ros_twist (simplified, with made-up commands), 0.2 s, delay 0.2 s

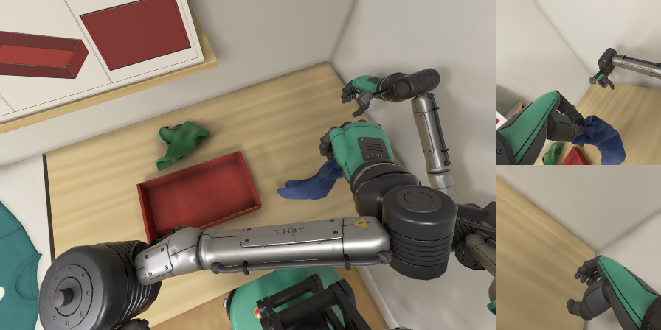R 587 -360 85, -3 0 -100, 100 -7 -3, 42, tips 15 19 124, 21 75 126, 4 76 125, -13 76 121, -28 77 109. L 389 -123 303, 21 -10 -97, -86 46 -24, 0, tips 13 -37 126, 20 -51 126, 4 -52 126, -13 -47 121, -28 -49 109. Base. Camera 300 103 676, 35 -14 -93, -38 -93 0

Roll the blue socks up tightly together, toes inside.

right_twist: {linear: {x: 0.000, y: 0.000, z: 0.000}, angular: {x: 0.00, y: 0.00, z: 0.00}}
right_gripper: {position: 0.042}
right_thumb: {thumb_x: 0.000, thumb_y: 0.000, thumb_z: 0.000}
right_index: {index_x: 0.000, index_y: 0.000, index_z: 0.000}
right_middle: {middle_x: 0.000, middle_y: 0.000, middle_z: 0.000}
right_ring: {ring_x: 0.000, ring_y: 0.000, ring_z: 0.000}
right_little: {little_x: 0.000, little_y: 0.000, little_z: 0.000}
left_twist: {linear: {x: 0.030, y: -0.007, z: -0.017}, angular: {x: -0.04, y: -0.01, z: 0.04}}
left_gripper: {position: 0.000}
left_thumb: {thumb_x: 0.000, thumb_y: 0.000, thumb_z: 0.000}
left_index: {index_x: 0.000, index_y: 0.000, index_z: 0.000}
left_middle: {middle_x: 0.000, middle_y: 0.000, middle_z: 0.000}
left_ring: {ring_x: 0.000, ring_y: 0.000, ring_z: 0.000}
left_little: {little_x: 0.000, little_y: 0.000, little_z: 0.000}
cmd_vel: {linear: {x: 0.000, y: 0.000}, angular: {z: 0.00}}
